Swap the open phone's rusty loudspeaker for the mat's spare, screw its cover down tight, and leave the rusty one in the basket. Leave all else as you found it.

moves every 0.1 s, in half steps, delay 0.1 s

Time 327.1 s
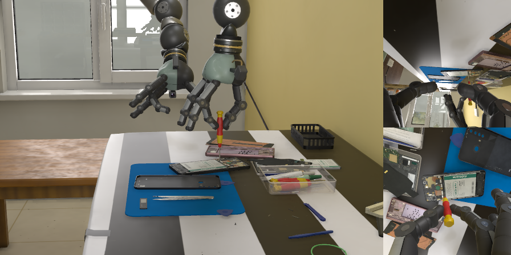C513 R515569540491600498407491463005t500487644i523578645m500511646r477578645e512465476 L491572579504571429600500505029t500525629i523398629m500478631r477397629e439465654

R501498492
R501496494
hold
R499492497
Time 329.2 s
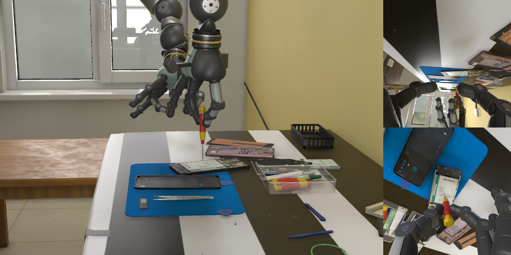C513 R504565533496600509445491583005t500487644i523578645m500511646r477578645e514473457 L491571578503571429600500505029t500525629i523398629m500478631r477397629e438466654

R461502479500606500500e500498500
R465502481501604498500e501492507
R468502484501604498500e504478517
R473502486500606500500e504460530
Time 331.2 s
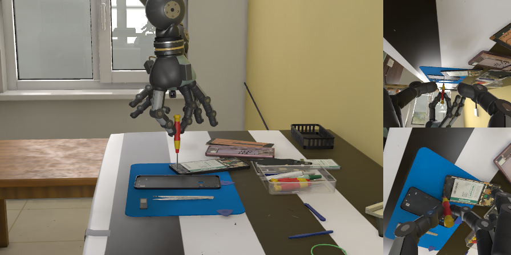C513 R492568526508600505576491565005t500487644i523578645m500510646r477578645e515467463 L491571578504571429600500505029t500525629i523398629m500478631r477397629e438466654

R502504496500388500500
R502504496499384502500
R501504498499384502500e502472496 Le503498499
R501504498500382500500
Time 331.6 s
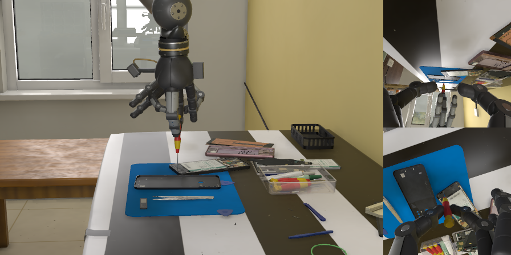C513 R492568526502600509505491599005t500487644i523578645m500511646r477578645e515462460 L491571578504571429600500505029t500525629i523398629m500478631r477397629e438467654

R498504499500380500500
R498504499499384502500e496468524
R501504498499382502500
R500504500500384500500
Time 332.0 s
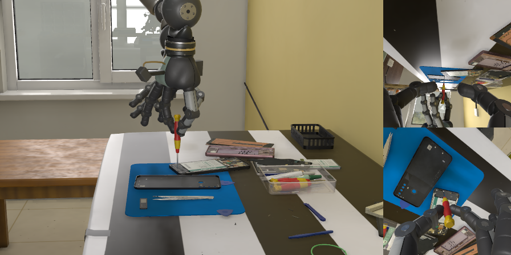C513 R492568526494600507426491567005t500487644i523578645m500511646r477578645e515454462 L491571578504571429600500505029t500525629i523398629m500478631r477397629e438466654

R498504499500384500500
R498504499500382500500e485466550
R498504499500380500500e488480543
R496504498497382501500e494504530
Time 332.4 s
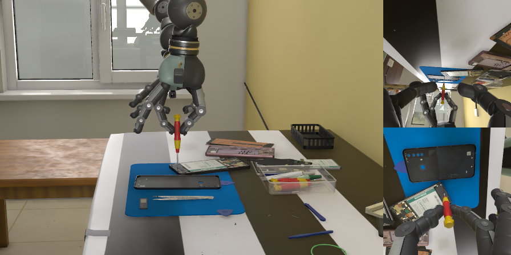C513 R492568527491600501401492487005t500487644i523578645m500510646r477578645e513446470 L491572578504571429600500505029t500525629i523398629m500478631r477397629e438466654

R496504498497384501500e498518521
R496504498500382500500e496518520
R496504498500384500500e497510518
R496504498500384500500e494514519
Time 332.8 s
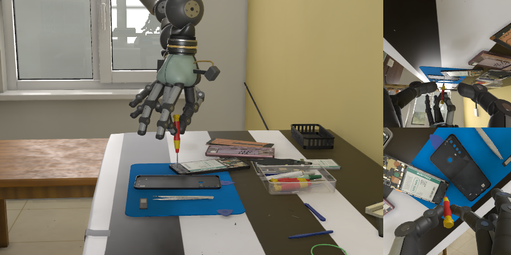C513 R492568527494600494446492416005t500487644i523578645m500510646r477578645e512448475 L491572578503571429600500505029t500525629i523398629m500478631r477397629e438466654

R496504498498382499500e496522514 Le503500499
R497502497497382501500e499526506
R497504497499382502500e503530497 Le507496499
R497504497500382500500e504516495
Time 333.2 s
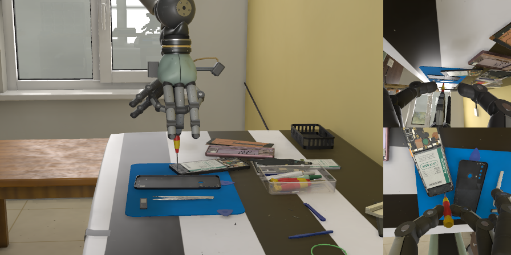C513 R492568526501600491530491405005t500487644i523578645m500510646r477578645e511450478 L491572579503571429600500505029t500525629i523398629m500478631r477397629e438466654

R496504494500382500500e502514496
R495504496498380499500
R497504497498382499500
R499504497499392502500
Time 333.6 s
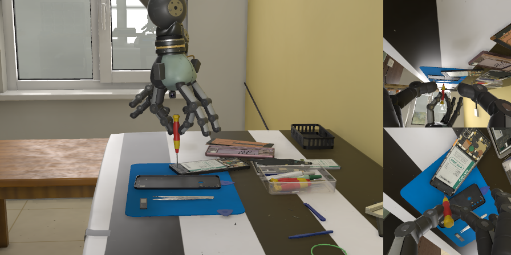C513 R492568526508600495592491462005t500487644i523578645m500510646r477578645e512452477 L491572578504571429600500505029t500525629i523398629m500478631r477397629e438466654

R500498496499430502500
R500492496500482500500
R498492499500542500500
R497492501501588498500
